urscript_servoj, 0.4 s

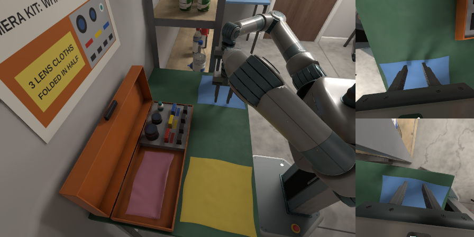R joints 128 75 -114 125 -76 96 -42, 436 -425 828, 0 -1 -100, -100 0 0, 51. L joints 126 -12 -110 94 -53 62 1, 435 -210 826, 0 -5 -100, 100 0 0, 50. Torso joints 461. Base. Camera 535 512 1503, 12 -64 -76, -99 -17 -2
servoj([2.2382, 1.3174, -1.9981, 2.1764, -1.3228, 1.6733, -0.7388]) # right
rq_move(154) # right
servoj([2.2009, -0.2083, -1.9112, 1.6376, -0.9251, 1.0777, 0.0130]) # left
rq_move(154) # left
set_torso([0.461])
set_base([0.000, 0.000, 0.0000])

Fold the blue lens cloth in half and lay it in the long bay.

servoj([2.2198, 1.3257, -2.0028, 2.1849, -1.3425, 1.6583, -0.7397]) # right
servoj([2.1905, -0.2163, -1.9218, 1.6453, -0.9390, 1.0588, 0.0242]) # left
set_base([0.000, 0.000, -0.0004])
